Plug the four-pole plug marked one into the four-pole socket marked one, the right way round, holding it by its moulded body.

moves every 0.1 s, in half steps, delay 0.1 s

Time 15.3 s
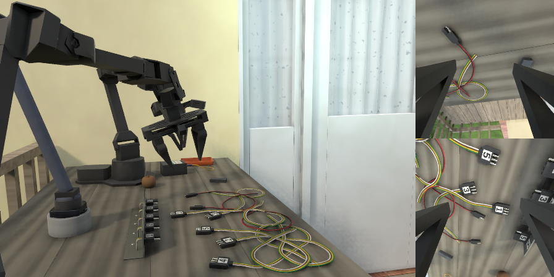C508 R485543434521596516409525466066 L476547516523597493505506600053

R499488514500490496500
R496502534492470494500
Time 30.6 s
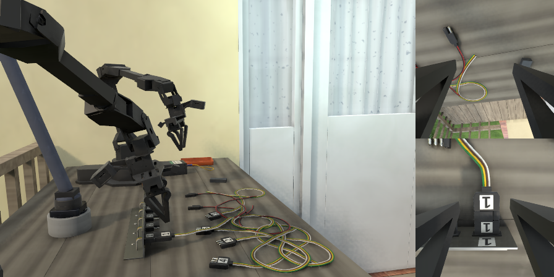C508 R475565411525597504518500402047 L476548516523597494505506600053

R520400505
R512426505
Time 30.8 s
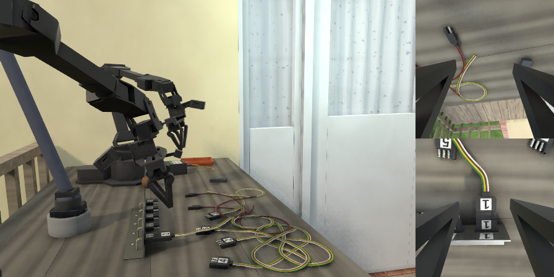C508 R476559411525597504518499402047 L476548516523597494505506600053

hold
hold
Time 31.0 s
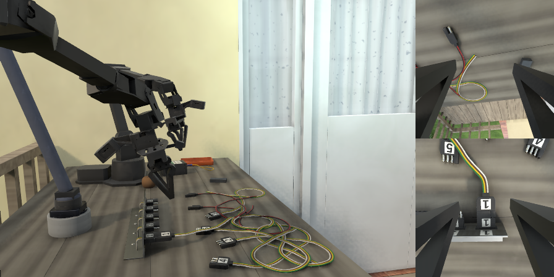C508 R477554411525597504518500402047 L476548516523597494505506600053

hold
L523494483496506498469
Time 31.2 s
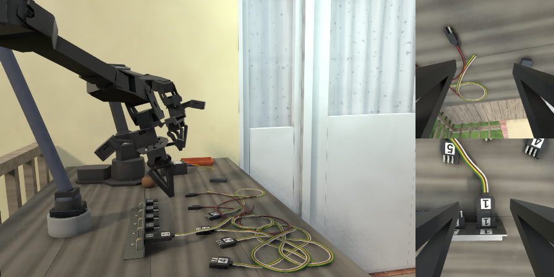C508 R477553411525597504518499402047 L476548516523597494505506600053

L544500467496512496500
L575512446496518496500
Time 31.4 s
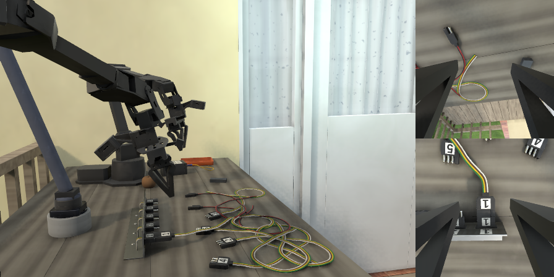C508 R477553411525597504518499402047 L476548516523597493507506600045

L598522432496524496500
L615532421496528496500
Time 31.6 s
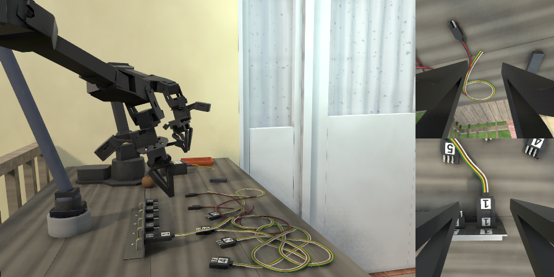C508 R477553411525597504518499402047 L480549513523597492510506599032

L621536417496530496500
L623538413496530496500
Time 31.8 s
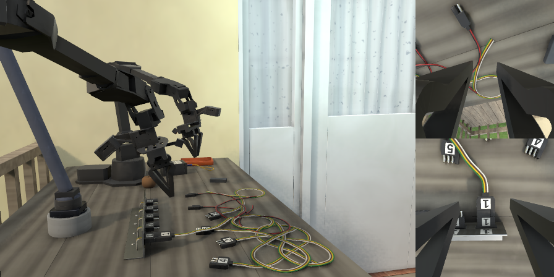C508 R477553411525597504518500402047 L490553506522597490521505598022

L621540413496530496500
L615546417496528496500
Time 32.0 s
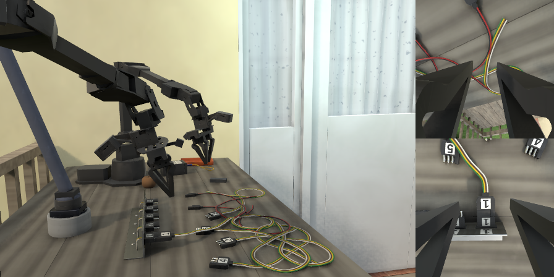C508 R477553411525597504518500402047 L499558499521597488530505595022

L607552424496524496500
L592554437496520496500
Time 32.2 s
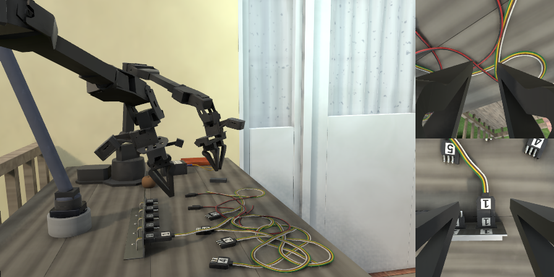C508 R477553411525597504518500402047 L508562493520597486538505592022

L577552449496516496500
L558540461496512496500
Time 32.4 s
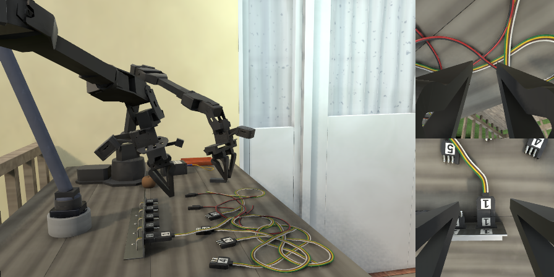C508 R477553411525597504518500402047 L513567489519597485542505590022

L544526471496508496500
L531510480
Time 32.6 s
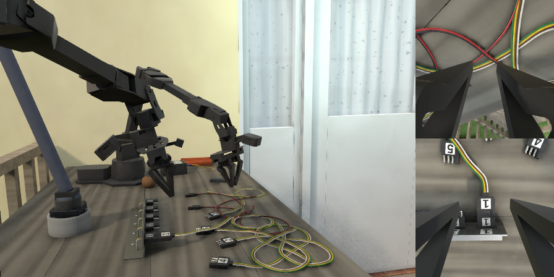C508 R477553411525597504518500402047 L518573486518597485547505588022

L523500485
hold
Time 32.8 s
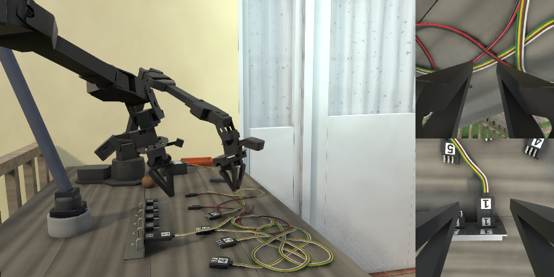C508 R477553411525597504518500402047 L519575485518597484548506588022

hold
hold
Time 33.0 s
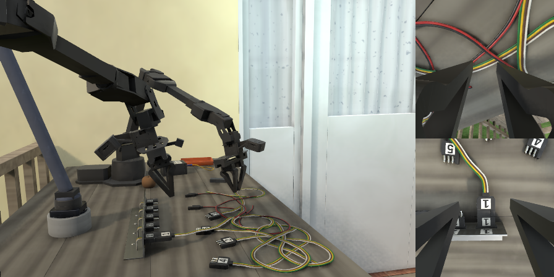C508 R477553411525597504518500402047 L520575484518597484548506588022

hold
L506500498498500496500
L500516504500500498500
L498526506
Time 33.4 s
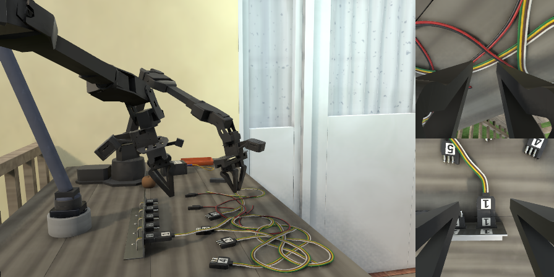C508 R477553411525597504518500402047 L520576484518597484548506588022

L496530508502500500500
L502524506
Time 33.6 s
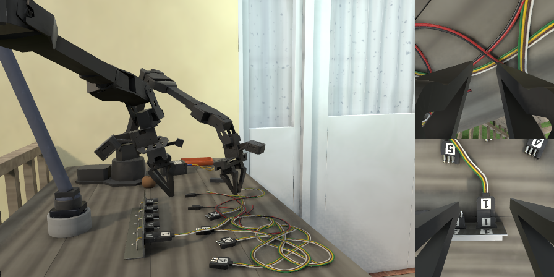C508 R477553411525597504518500402047 L519578485518597484548505588022

L504518504
hold
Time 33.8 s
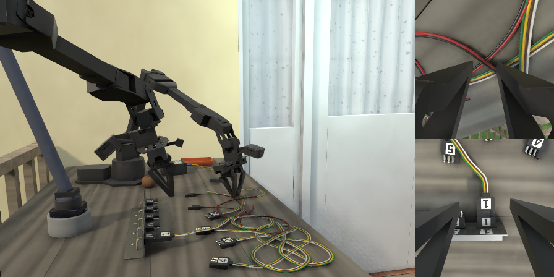C508 R477553411525597504518500402047 L519581485517597485548505588022

L506502504
L506498502
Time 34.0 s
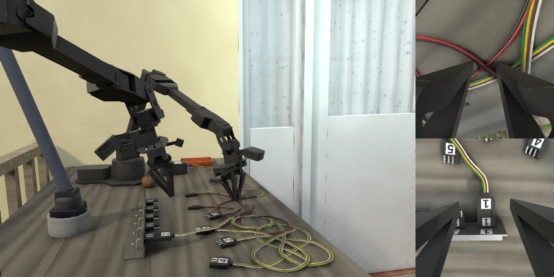C508 R477553411525597504518500402047 L519582485517597485548505588022

hold
hold
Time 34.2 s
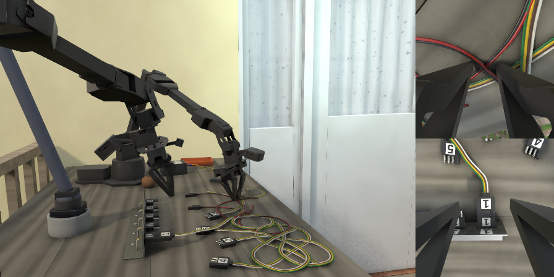C508 R477553411525597504518500402047 L519582485517597485548505588022

hold
L504494502498500498495
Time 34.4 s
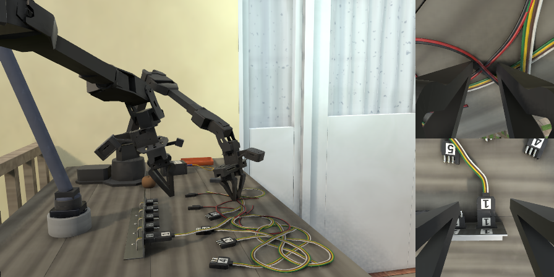C508 R477553411525597504518500402047 L519583485517597485548505588022

hold
hold
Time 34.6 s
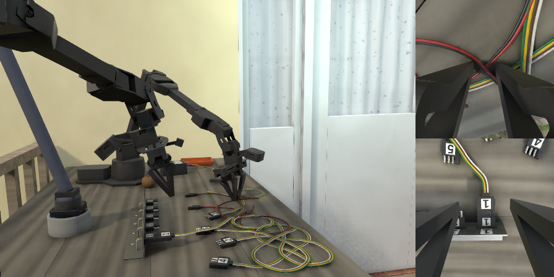C508 R477553411525597504518500402047 L519583485517597485548505588018

L506494502500500498495
hold
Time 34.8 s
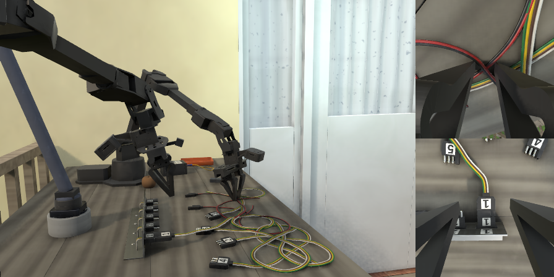C508 R477553411525597504518500402047 L519583486517597485548505588015

L504494500500500498496
hold
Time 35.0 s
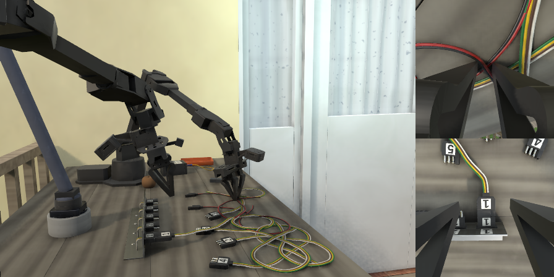C508 R477553411525597504518500402047 L519583485517597485548505588011

L506494502500500498497
hold
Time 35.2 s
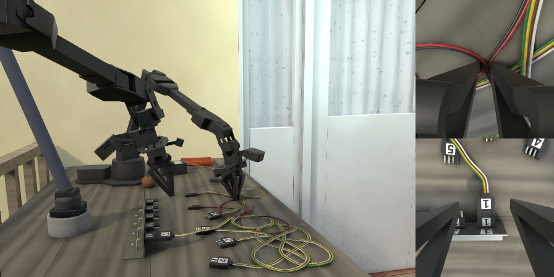C508 R477553411525597504518500402047 L519583485517597485548505588006

L508494504500500498497
hold
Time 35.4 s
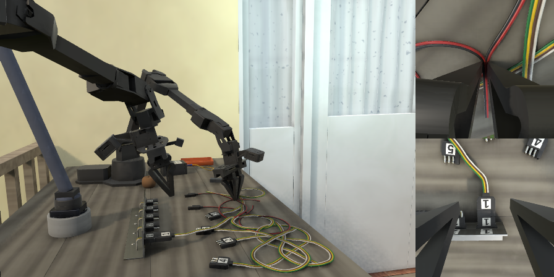C508 R477553411525597504518500402047 L519583485517597485548505588002

hold
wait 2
L512464501496500494505
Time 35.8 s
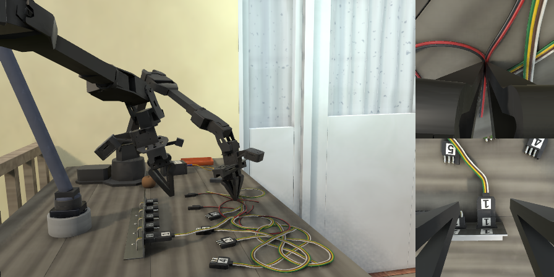C508 R477553411525597504518500402047 L519583485517597485548505588002

L518438499494500492500
L524420507494498492500
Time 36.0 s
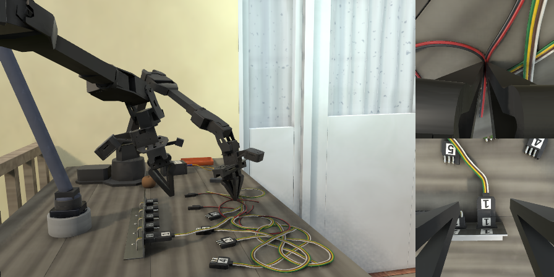C508 R477553411525597504518500402047 L519583485517597485548505588002

L531408520493494490500
L536424538492488492500
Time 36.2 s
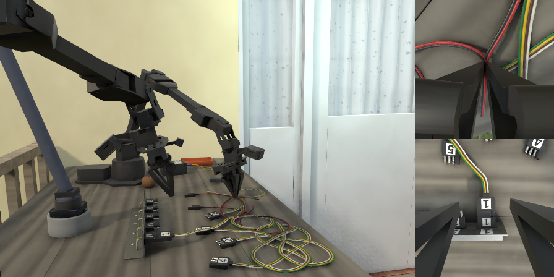C508 R477553411525597504518500402047 L519581486517598486548505588002

L537448556494484492500
L540464567496482494500
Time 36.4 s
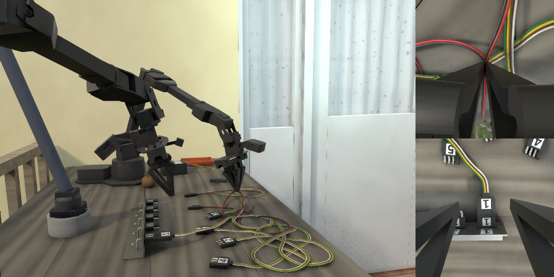C508 R477553411525597504518500402047 L520576488518597485546505588002

L536478568496484494500
L531500558498486496500
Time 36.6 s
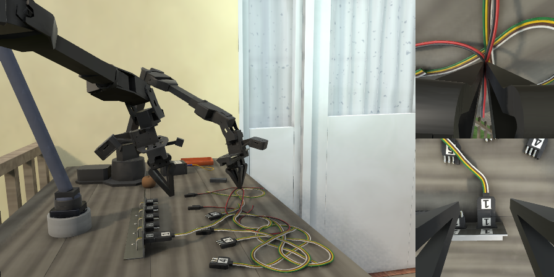C508 R477553411525597504518500402047 L523576493519597486542505591002

L525518546498490498500
L518524531500492498500
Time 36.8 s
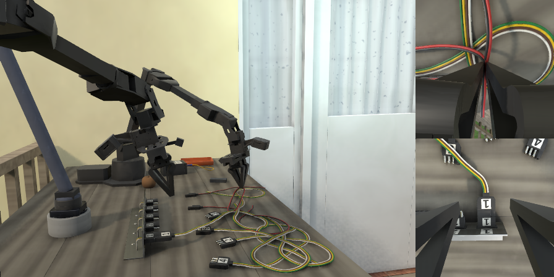C508 R477553411525597504517500402047 L525577498519597487538505592002

L515526525
L511516519
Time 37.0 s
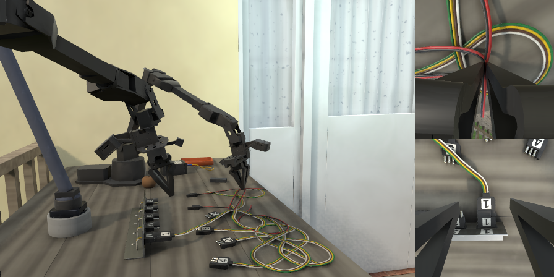C508 R477553411525597504518500402047 L526579500519597487537505593002

L511506517500496498500
hold
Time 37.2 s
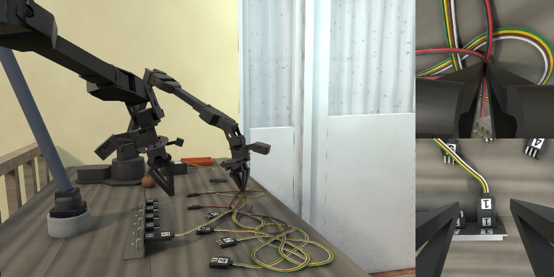C508 R477553411525597504517500402047 L526581500519597487536505593002

hold
L509496515500496498522
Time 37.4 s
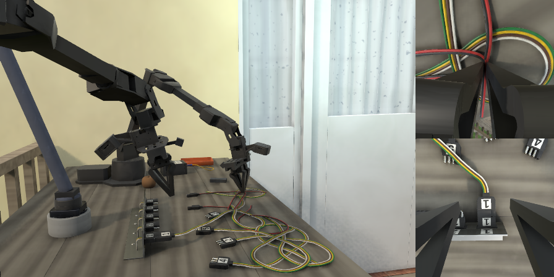C508 R477553411525597504517500402047 L526581500519597487536505593002

hold
hold
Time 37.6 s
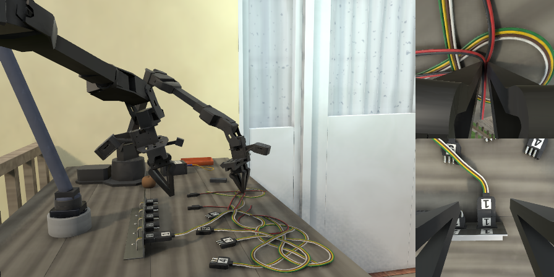C508 R477553411525597504517500402047 L526581501519597487536505593009

L508494508
hold
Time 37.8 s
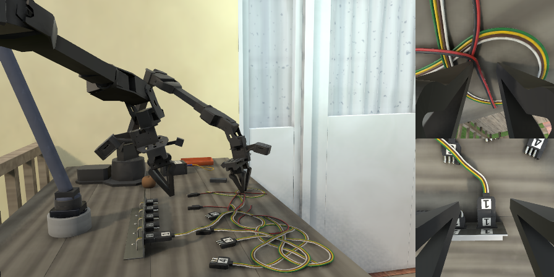C508 R477553411525597504517500402047 L527582502519597488535505593024

hold
L504488500
L506460492496502494500
L509426487494504492500
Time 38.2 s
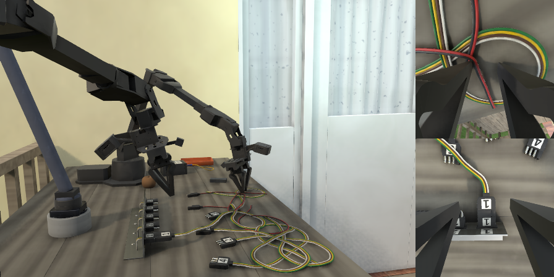C508 R477553411525597504517500402047 L527582502519597488535505593024

L511396485
L511372487
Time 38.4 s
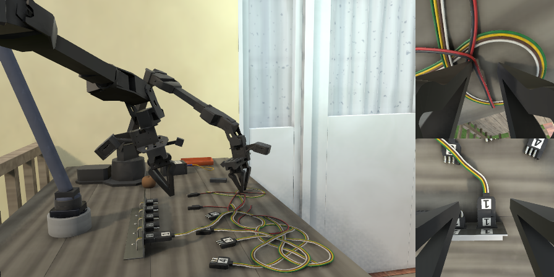C508 R477553411525597504517500402047 L526580502518598488536505593024

L494370504
L476380525496502494500
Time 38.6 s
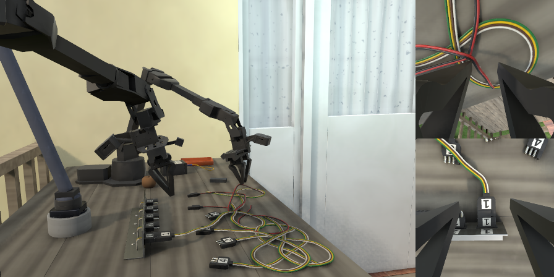C508 R477553411525597504517500402047 L527572501519597487536505593024

L463386546
L454400563
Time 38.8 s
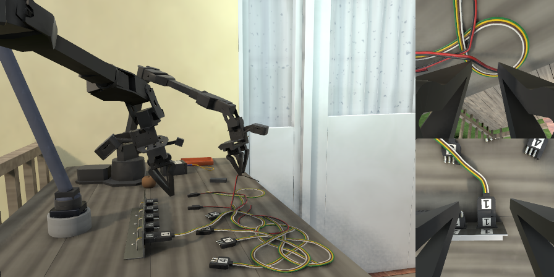C508 R477553411525597504517500402047 L525566502520597486537506593024

L458414568
L466428558
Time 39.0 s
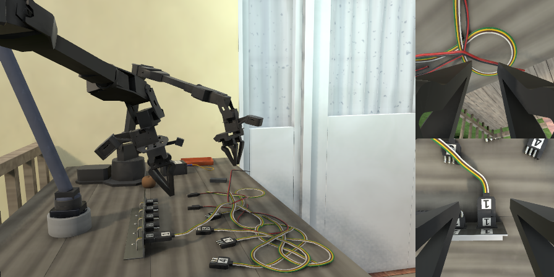C508 R477553411525597504517500402047 L520558508519597486538505592024

L476448537
hold
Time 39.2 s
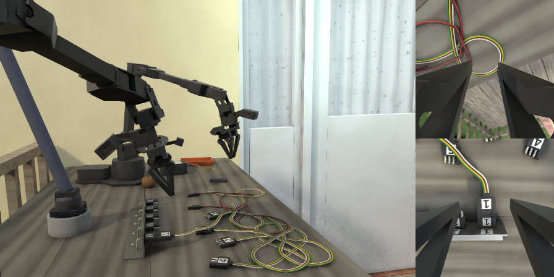C508 R477553411525597504517500402047 L518554512520597486537505593024

L494474506
hold
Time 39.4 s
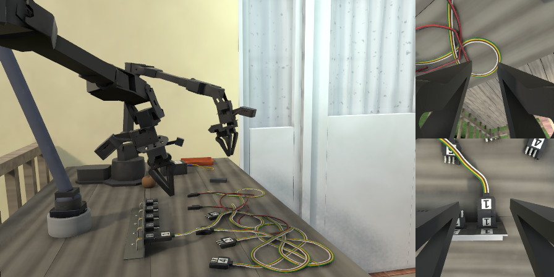C508 R477553411525597504517500402047 L517553514519597486537506593024

hold
hold
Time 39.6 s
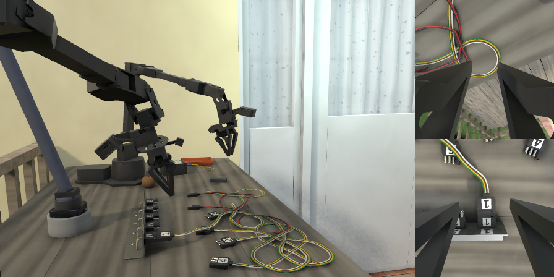C508 R477553411525597504517500402047 L517553514519597486537506593024

hold
hold
